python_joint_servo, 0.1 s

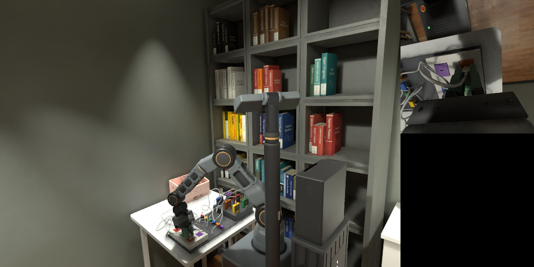R joints -32 30 107 9 62 -153, 371 224 71, -35 -5 -94, 1 100 -5, 15. Torso joints 400. Base. Camera -460 832 762, 74 -65 -18, -67 -74 -6
arm.servo_j([-0.554, 0.516, 1.875, 0.162, 1.083, -2.670])
arm.gripper.move(0.015)
torso.move(0.400)
base.move(0.000, 0.000, 0.000)

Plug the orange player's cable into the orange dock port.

arm.servo_j([-0.535, 0.503, 1.899, 0.202, 1.050, -2.726])
arm.gripper.move(0.006)
